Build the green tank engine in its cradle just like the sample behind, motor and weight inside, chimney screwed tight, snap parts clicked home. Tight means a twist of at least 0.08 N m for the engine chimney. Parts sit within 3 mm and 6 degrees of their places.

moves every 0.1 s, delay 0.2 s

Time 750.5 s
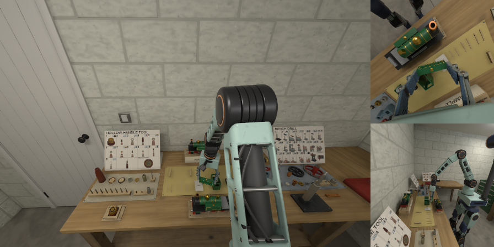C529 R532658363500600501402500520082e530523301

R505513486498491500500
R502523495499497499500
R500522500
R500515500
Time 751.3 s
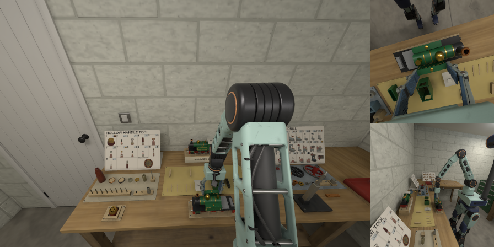C529 R536667354500600500400500496082e532525304

R500501500
hold
hold
hold
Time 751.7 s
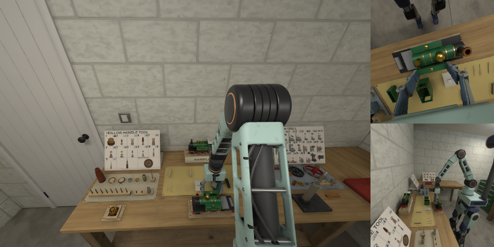C529 R536668354500600500400500496082e532526305

hold
R500500499
R499500497500501501500
R499501497
R500503499
R500504500
R500505500
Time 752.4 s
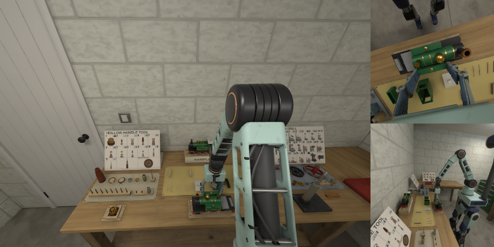C529 R535669353500600500400500497082e532526305

R500505500
R500505500
R500503500
hold
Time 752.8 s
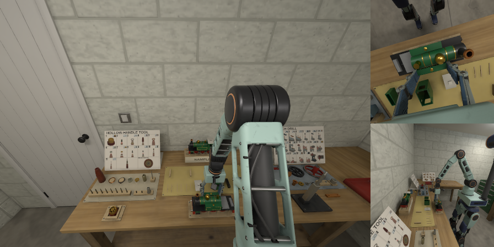C529 R535671353500600500400500497082e532527306

R500501500
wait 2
R500501500500500500510
R500501500500500500507
hold
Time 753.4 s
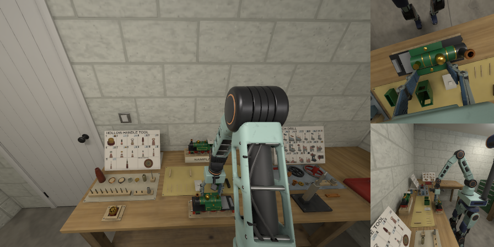C529 R535671353499600500400499497083e533527306

hold
R500491500
R500474500
R501469501500502500494
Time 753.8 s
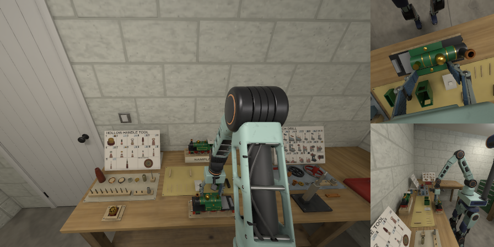C529 R535671353499600499400499497090e533526305

R503479504500506500500
R506489512499515500500
R509495518499527501500
R511498522500536500500
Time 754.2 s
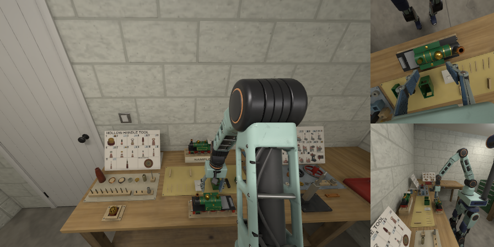C529 R536661354499600500400499504084e532522300

R512501523500539500500
R512503524500540500500
R513505524500539500500
R513507524501539500500
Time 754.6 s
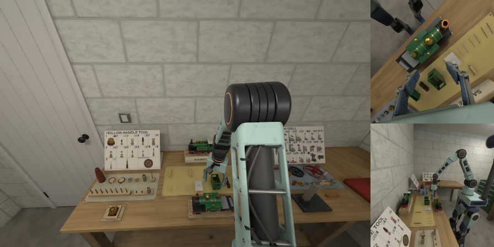C529 R541660364499600499417499556084e530527306

R512509524501539500500
R511510522500537500500
R510510519500532500500
R508511515500524499500
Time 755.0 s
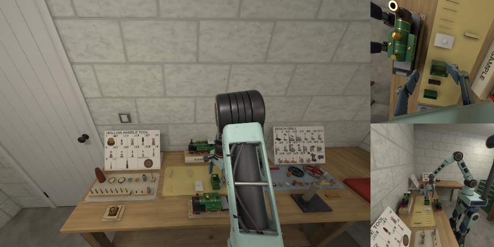C529 R546663375499600500462500593084e527534315

R505510510501514499500
R502509505501506500500
R501506502
R501504500
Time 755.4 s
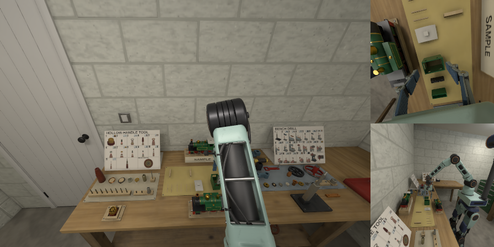C529 R549668380500600500493500600084e525539320

R500503500
hold
hold
R500500500
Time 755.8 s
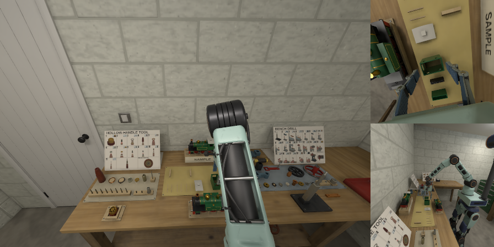C529 R550670381499600500493500600084e526540321

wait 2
R500510500500500499500
R500519500
R499522500
R500521500
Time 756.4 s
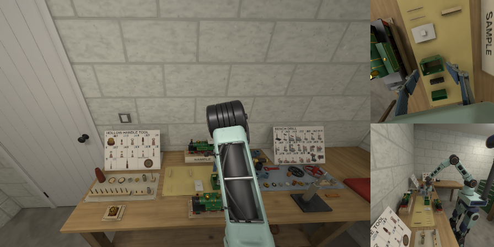C529 R549673381500600500493500600084e525542323

R500517500
R501513500
R501507500
R500502500
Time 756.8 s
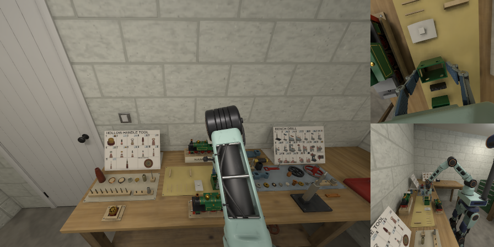C529 R550682380500600500493500600084e526546326

hold
R499500500500500500476
R500500500
hold
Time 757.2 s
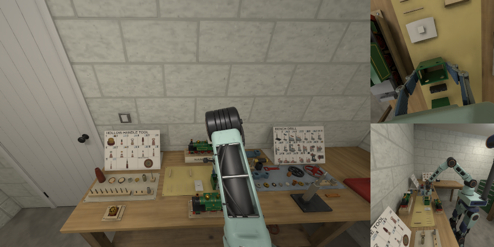C529 R549682380500600500493500600083e526547326

hold
hold
hold
hold
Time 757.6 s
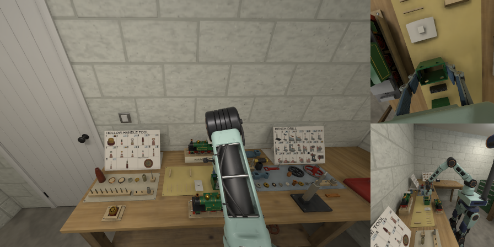C529 R550682380500600500493500600071e526547326

hold
R500497500
R500490498
R501471488
R503454476
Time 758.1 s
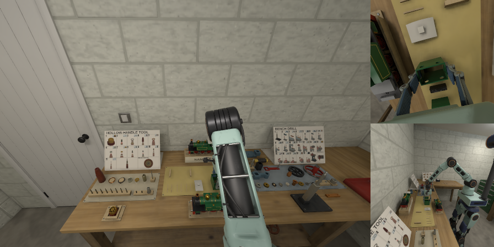C529 R550680380500600500493500600071e526545325

R503447470499501500500
R503451469
R503461473
R503471475499501500500
